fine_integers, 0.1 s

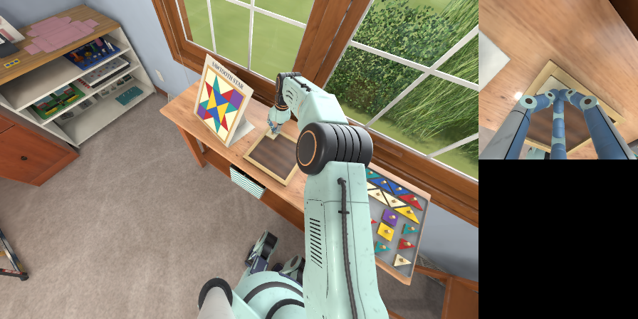R 519 395 53, -1 -3 -100, 15 -99 3, 1, tips 0 -6 148, 6 5 148, -9 6 147. Base. Camera 33 248 689, 35 27 -90, 60 -80 0
51934,39549,5316,31056,2332,-149,71,0,-624,14755,590,527,14782,-927,576,14681,0,0,0

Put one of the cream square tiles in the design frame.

51933,39547,5619,31057,2331,-156,1388,0,-1674,14656,1441,826,14682,-1479,826,14638,2,0,0
